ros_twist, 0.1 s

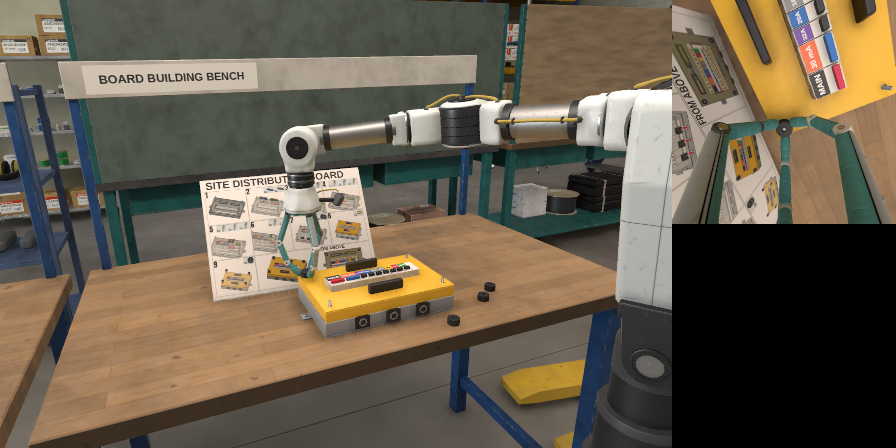R 671 42 74, 0 0 -100, -15 99 0, 19, tips 0 -15 199, 15 7 199, -12 10 199. Base. Camera -21 723 497, 63 -72 -30, -76 -65 -3

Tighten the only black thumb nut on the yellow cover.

twist: {linear: {x: 0.002, y: 0.003, z: 0.009}, angular: {x: 0.08, y: -0.03, z: -1.20}}
gripper: {position: 0.018}
thumb: {thumb_x: 0.000, thumb_y: 0.000, thumb_z: 0.000}
index: {index_x: 0.000, index_y: 0.000, index_z: 0.000}
middle: {middle_x: 0.000, middle_y: 0.000, middle_z: 0.000}
cmd_vel: {linear: {x: 0.000, y: 0.000}, angular: {z: 0.00}}
